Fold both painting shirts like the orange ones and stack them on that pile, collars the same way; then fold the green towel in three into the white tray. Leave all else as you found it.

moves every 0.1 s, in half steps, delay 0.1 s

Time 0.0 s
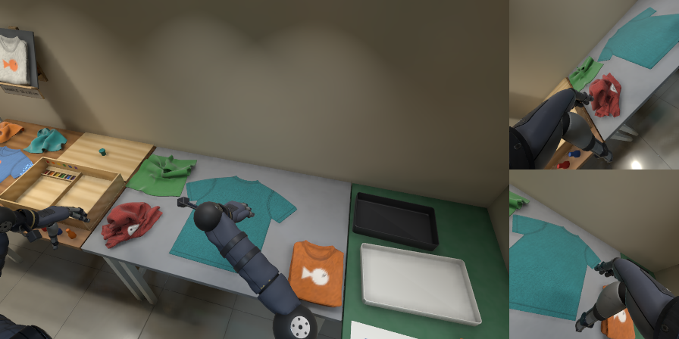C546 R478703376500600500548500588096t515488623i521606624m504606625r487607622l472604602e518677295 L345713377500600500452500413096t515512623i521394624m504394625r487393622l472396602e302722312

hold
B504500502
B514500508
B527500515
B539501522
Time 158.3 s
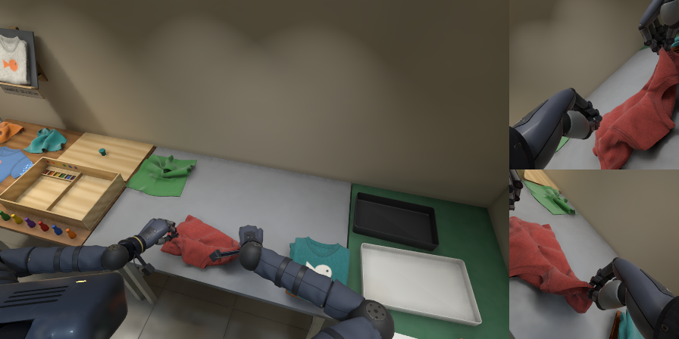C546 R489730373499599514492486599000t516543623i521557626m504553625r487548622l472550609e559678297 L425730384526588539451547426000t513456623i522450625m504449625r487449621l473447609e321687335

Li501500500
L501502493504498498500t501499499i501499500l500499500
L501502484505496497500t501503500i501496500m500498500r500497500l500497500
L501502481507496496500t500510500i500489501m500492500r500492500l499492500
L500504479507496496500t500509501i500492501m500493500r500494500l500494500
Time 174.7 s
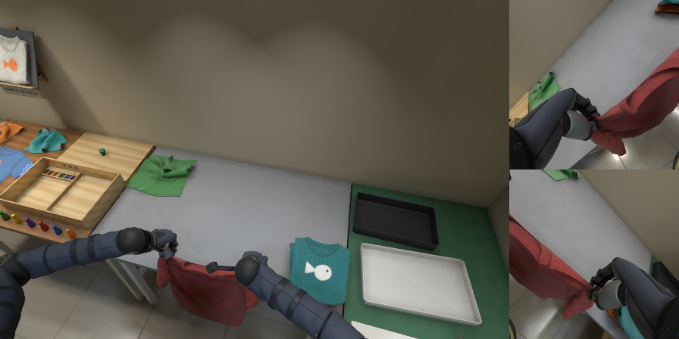C546 R492733351499599486510514599000t516543623i521557626m504553625r487548622l472550609e552676278 L425733370494599487461486409000t517456622i520442625m504448624r488450622l473448610e338687333

B561500501
B564500501
B565500500
B564500500
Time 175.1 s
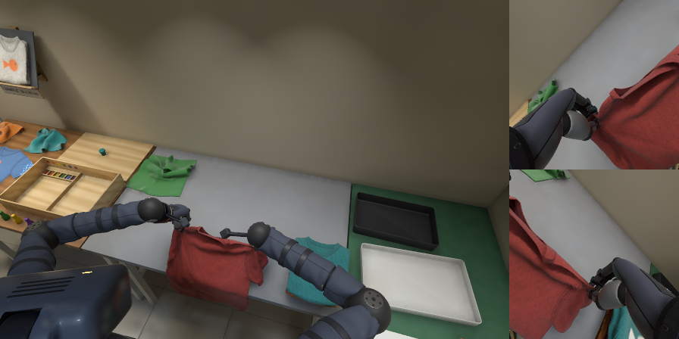C546 R500733377499599486509514599000t516543623i521557626m504553625r487548622l472550609e559676303 L432733396494599487461486409000t517456622i520442625m504448624r488450622l473448610e345687358

B560500500
B554500500
B547500500
B539500501
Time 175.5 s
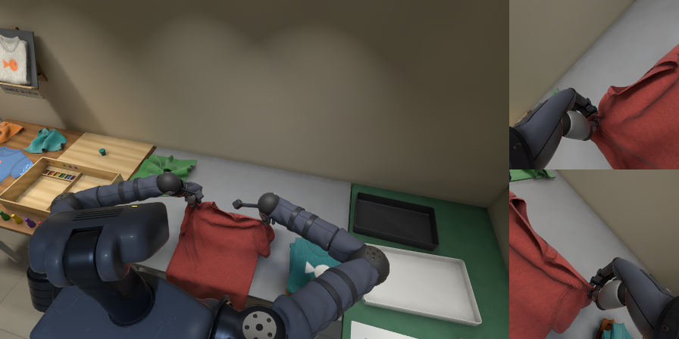C546 R507734402499599486509514599000t516543623i521557626m504553625r487548622l472550609e566676329 L439734421494599487461486409000t517456622i520442625m504448624r488450622l473448610e352687383

B529500501
B517500500
hold
L499496494
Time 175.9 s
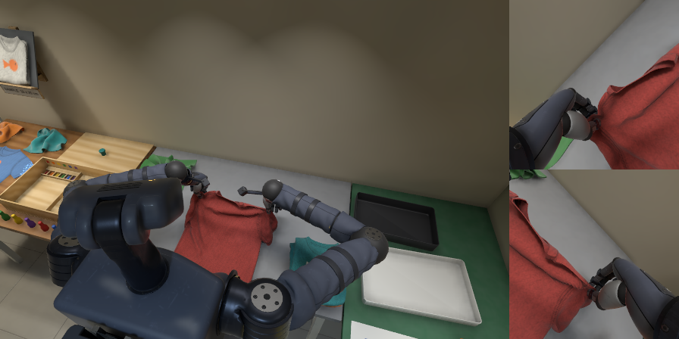C546 R510734413499599486509514599000t516543623i521557626m504553625r487548622l472550609e570676342 L442734432494599487461486409000t517456622i520442625m504448624r488450622l473448610e356687396

hold
hold
hold
hold
